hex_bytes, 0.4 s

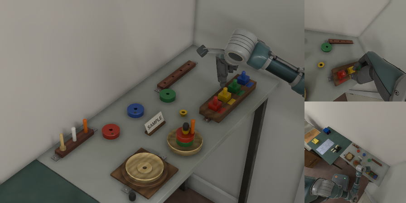R 228 941 1264, 0 100 0, -8 0 100, 3, tips 13 32 125, 16 56 125, 7 43 71, -10 40 63, -22 40 56. Base. Camera 1077, 1 63 78, 100 -2 0

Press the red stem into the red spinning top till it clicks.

5288796B480080080098080D7147FF7FF9007FD8018008168018008137FC7FF81B800800800
